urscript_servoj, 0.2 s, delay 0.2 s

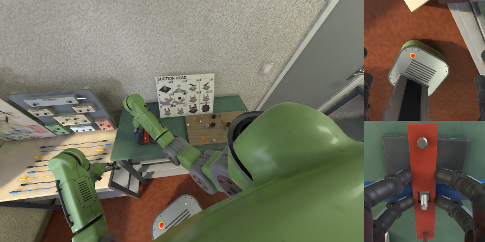R joints -11 20 29 64 119 150 64, 578 -100 77, 0 0 -100, 41 91 0, 23, tips 18 -20 146, 18 19 146, -18 19 146, -18 -20 146. L joints -1 -34 81 62 125 142 -116, 435 191 70, 0 0 -100, 48 -88 0, 126, tips 18 74 147, 18 -74 147, -18 -74 147, -18 74 147. Torso joints 742. Base. Head -35 52. Camera 95 -43 733, 51 -36 -78, -57 -82 0
servoj([-0.1933, 0.3556, 0.5128, 1.1157, 2.0690, 2.6103, 1.1147]) # right
rq_move(209) # right
set_thumb([0.018, -0.020, 0.146]) # right
set_index([0.018, 0.019, 0.146]) # right
set_middle([-0.018, 0.019, 0.146]) # right
set_ring([-0.018, -0.020, 0.146]) # right
servoj([-0.0201, -0.5944, 1.4222, 1.0904, 2.1753, 2.4762, -2.0168]) # left
rq_move(0) # left
set_thumb([0.018, 0.074, 0.147]) # left
set_index([0.018, -0.074, 0.147]) # left
set_middle([-0.018, -0.074, 0.147]) # left
set_ring([-0.018, 0.074, 0.147]) # left
set_torso([0.742])
set_base([0.000, 0.000, 0.0000])
set_head([-0.6097, 0.9012])

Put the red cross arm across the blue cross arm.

servoj([-0.1928, 0.3560, 0.5140, 1.1131, 2.0685, 2.6125, 1.1106]) # right
rq_move(198) # right
set_thumb([0.019, -0.023, 0.146]) # right
set_index([0.018, 0.022, 0.146]) # right
set_middle([-0.018, 0.022, 0.146]) # right
set_ring([-0.018, -0.023, 0.146]) # right
set_base([0.000, 0.000, 0.0001])
